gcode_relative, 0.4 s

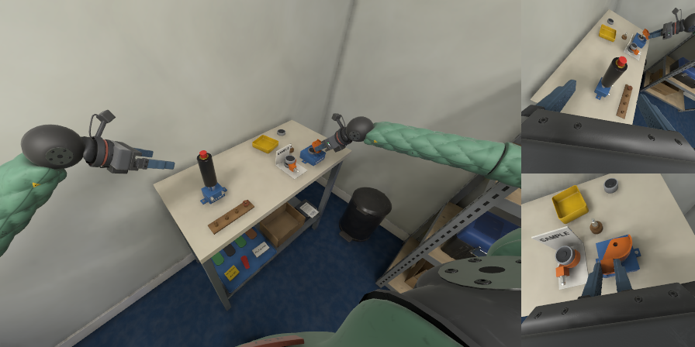R 730 -509 896, 61 22 -76, 33 -94 -1, 21. L 644 113 1060, 36 -70 -62, -82 -56 14, 110. Base. Camera 138 -29 1421, 68 -23 -69, -32 -95 0

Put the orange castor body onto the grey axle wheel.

T1 G91 G1 X-0.2 Y0.6 Z-4.1 A0.0 B0.0 C0.0 S0.4
T2 G91 G1 X-0.4 Y0.1 Z0.2
